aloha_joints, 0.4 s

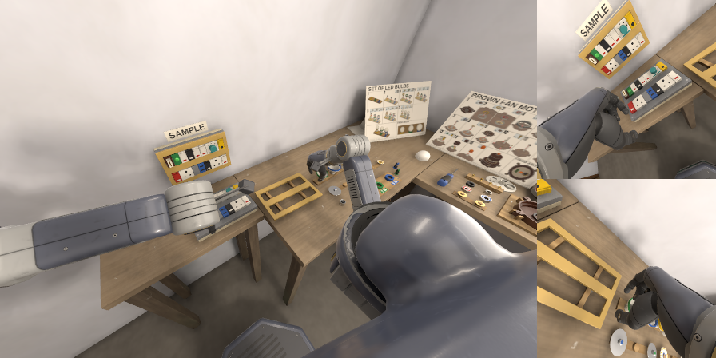R joints 83 41 -45 101 40 -89 -18, 422 -500 92, -1 -14 -99, 100 -10 0, 22, tips 15 21 124, 15 72 125, 6 43 74, -10 40 66, -21 39 60. L joints 3 99 -91 105 62 -94 100, 408 -64 162, 0 1 -100, -100 4 0, 21, tips 15 -22 125, 15 -72 126, 6 -43 74, -10 -40 66, -22 -39 60. Torso joints 522. Base. Head -35 45. Camera 100 -48 586, 58 -40 -70, -57 -82 0
[0.046, 1.729, -1.586, 1.833, 1.085, -1.637, 1.739, 0.22, 0.015, -0.022, 0.125, 0.015, -0.072, 0.126, 0.006, -0.043, 0.074, -0.010, -0.040, 0.066, -0.022, -0.039, 0.060, 1.447, 0.720, -0.794, 1.765, 0.691, -1.551, -0.312, 0.23, 0.015, 0.021, 0.124, 0.015, 0.072, 0.125, 0.006, 0.043, 0.074, -0.010, 0.040, 0.066, -0.021, 0.039, 0.060, 0.522, 0.000, 0.000, 0.000, -0.604, 0.778]

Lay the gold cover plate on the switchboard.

[-0.247, 1.629, -1.662, 1.526, 0.995, -1.588, 1.747, 0.23, 0.015, -0.021, 0.125, 0.015, -0.072, 0.126, 0.006, -0.043, 0.074, -0.010, -0.040, 0.066, -0.021, -0.039, 0.059, 1.499, 0.704, -0.794, 1.744, 0.714, -1.533, -0.414, 0.22, 0.015, 0.021, 0.124, 0.015, 0.073, 0.125, 0.006, 0.044, 0.074, -0.010, 0.040, 0.066, -0.021, 0.039, 0.059, 0.522, 0.000, 0.000, 0.000, -0.603, 0.778]
